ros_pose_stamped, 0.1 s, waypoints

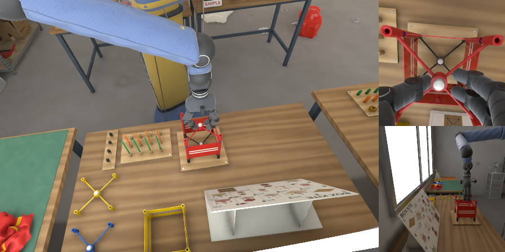R 681 -226 191, 1 0 -100, 40 92 0, 30, tips 0 -27 176, 15 25 178, -15 26 178. Base. Camera 1109 -499 869, -53 27 -80, 53 85 -7
pose: {position: {x: 0.6808, y: -0.2258, z: 0.1907}, orientation: {x: 0.202, y: 0.979, z: 0.000, w: 0.006}}
gripper: {position: 0.0299}
thumb: {thumb_x: 0.0000, thumb_y: -0.0266, thumb_z: 0.1763}
index: {index_x: 0.0152, index_y: 0.0254, index_z: 0.1782}
middle: {middle_x: -0.0152, middle_y: 0.0262, middle_z: 0.1779}
base: {forward: 0.0000, left: 0.0000, turn_left: 0.000}

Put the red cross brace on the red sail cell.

pose: {position: {x: 0.6804, y: -0.2258, z: 0.1903}, orientation: {x: 0.202, y: 0.979, z: 0.000, w: 0.006}}
gripper: {position: 0.0155}
thumb: {thumb_x: 0.0000, thumb_y: -0.0177, thumb_z: 0.1733}
index: {index_x: 0.0152, index_y: 0.0175, index_z: 0.1754}
middle: {middle_x: -0.0152, middle_y: 0.0193, middle_z: 0.1759}
base: {forward: -0.0001, left: 0.0000, turn_left: 0.000}
